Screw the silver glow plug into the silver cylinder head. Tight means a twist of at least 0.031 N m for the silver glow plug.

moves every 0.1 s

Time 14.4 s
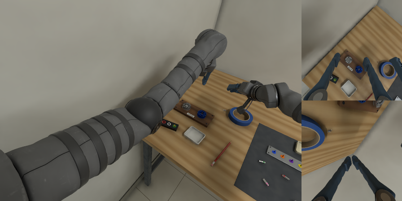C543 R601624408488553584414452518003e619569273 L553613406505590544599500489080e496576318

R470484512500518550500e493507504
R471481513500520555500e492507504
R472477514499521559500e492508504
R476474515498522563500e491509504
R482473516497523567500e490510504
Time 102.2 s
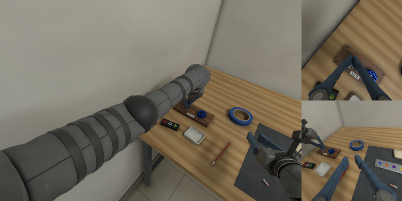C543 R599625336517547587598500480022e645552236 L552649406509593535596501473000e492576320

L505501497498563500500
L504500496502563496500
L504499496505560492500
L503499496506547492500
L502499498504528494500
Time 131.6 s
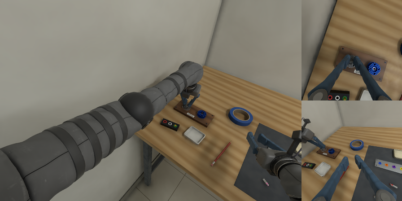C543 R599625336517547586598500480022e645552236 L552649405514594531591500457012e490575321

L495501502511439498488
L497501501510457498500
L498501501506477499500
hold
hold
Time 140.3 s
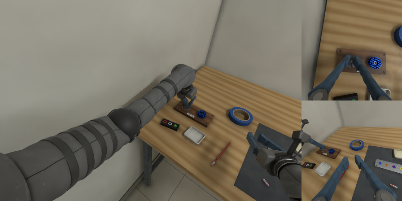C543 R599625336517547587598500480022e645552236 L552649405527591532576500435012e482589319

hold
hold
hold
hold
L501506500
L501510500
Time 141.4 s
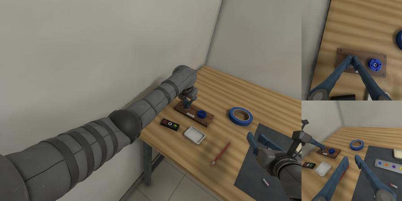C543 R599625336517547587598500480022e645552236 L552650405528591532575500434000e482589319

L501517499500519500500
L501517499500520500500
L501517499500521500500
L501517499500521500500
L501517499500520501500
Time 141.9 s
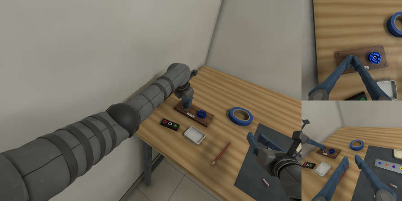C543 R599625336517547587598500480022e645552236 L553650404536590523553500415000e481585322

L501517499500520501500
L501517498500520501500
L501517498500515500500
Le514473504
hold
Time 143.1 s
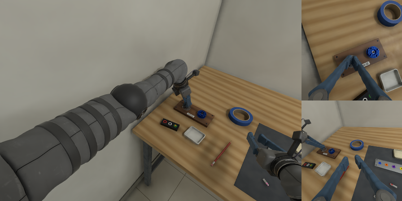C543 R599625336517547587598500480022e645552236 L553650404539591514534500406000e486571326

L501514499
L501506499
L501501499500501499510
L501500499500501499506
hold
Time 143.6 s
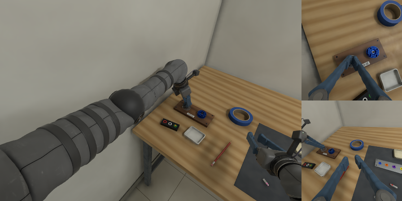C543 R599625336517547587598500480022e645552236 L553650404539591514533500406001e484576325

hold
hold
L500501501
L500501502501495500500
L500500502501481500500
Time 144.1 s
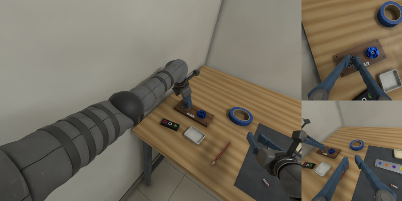C543 R599625336517547587598500480022e645552236 L553649404539591515537500407012e484577325

L499500502500467500500
L498499502500456499500
L498499503501446499500
L497500503501440499500
L497501502501444500500
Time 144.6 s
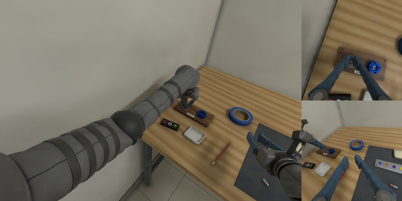C543 R599625336517547587598500480022e645552236 L552649405520591537588500453012e484589318

L497502502501452500500
L497503501500458500500
L498504499500467500488
L498504499500480500500
L499504498500491500500
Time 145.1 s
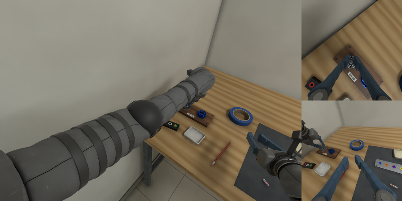C543 R599625336517547586598500480022e645552236 L551649406500590543600500501011e496577317

hold
hold
hold
L500505499
L500509499
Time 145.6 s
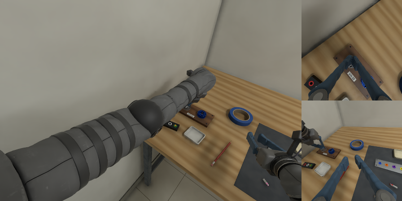C543 R599625336517547587598500480022e645552236 L551650405499590543600500502000e497577316

L501513499
L500516499e514476500
L501518499499503500500e506490500
L501518499499509499500
L501518499499514499500
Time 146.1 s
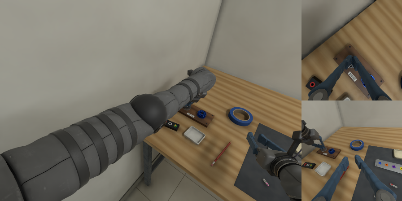C543 R599625336517547587598500480022e645552236 L551650405500591542600501497000e498572317

L501518499500518498500
L501518499500521499500
L501518499500523499500
L501518499500524500500
L502518499500524500500
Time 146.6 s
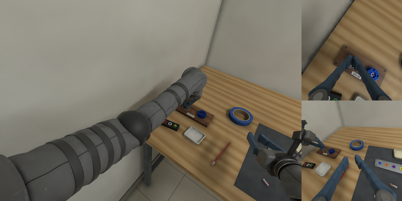C543 R599625336517547587598500480022e645552236 L552650405514590540594500466000e489587316

L502518499499524500500
L502518498499524500500
L501518498499524500500
L501518498499524500500
L501518498499525500500
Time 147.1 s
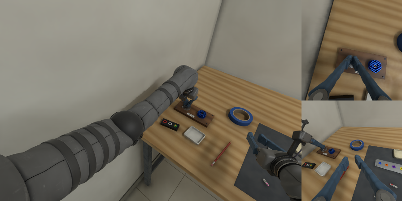C543 R599625336517547587598500481022e645552236 L552650405527591533577500437000e484589318

L501518498499525500500
L501518498500525500500
L501518498500524500500
L501518498500524500500
L501518498499524500500
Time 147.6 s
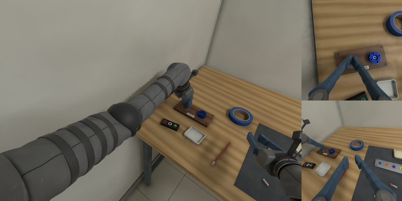C543 R599625336517547587598500480022e645552236 L553650404537591521550500414000e482584322

L500518498500524500500
L500518498500518500500e515460510
hold
hold
hold
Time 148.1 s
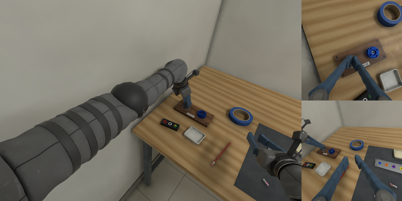C543 R599625336517547587598500480022e645552236 L553650404540591514533500406000e487570326

hold
hold
L500509499e492521496
L500501499500500500510
L500500499501500500506
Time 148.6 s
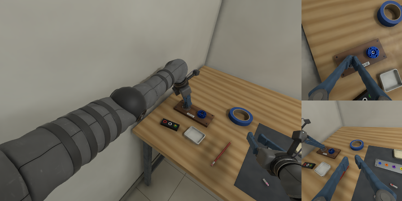C543 R599625336517547587598500480022e645552236 L553650404539591513533500406000e485574325

hold
hold
L501500500500501499500
L500495500
L501487500500500499521
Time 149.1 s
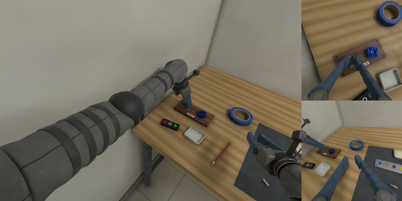C543 R599625336517547587598500480022e645552236 L553649404539591514533500406012e484577324

L502474498
L505462496500500500540
L507451495500500500534
L508446495500500500518
L506451495
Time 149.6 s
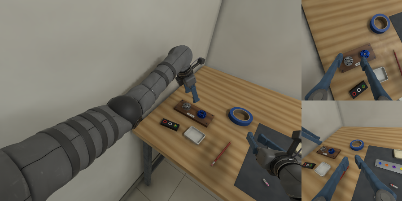C543 R599625336517547587598500481022e645552236 L555631402540591515533501406062e482580324

L505462496
L503478497
L502490499499501500500
hold
hold
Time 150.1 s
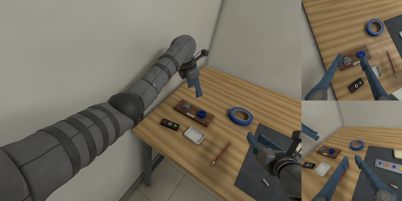C543 R599625336517547587598500480022e645552236 L556623401540591514533500406062e483578324

hold
hold
hold
hold
hold
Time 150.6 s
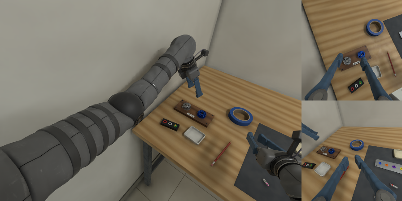C543 R599625336517547587598500480022e645552236 L556623401540591514533500405062e483577325

hold
hold
hold
hold
hold
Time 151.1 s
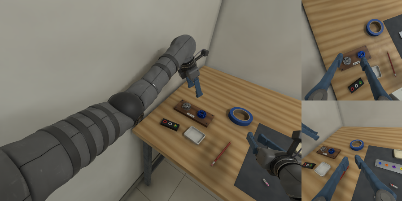C543 R599625336517547587598500480022e645552236 L556623401540591514533500405062e483577325

done
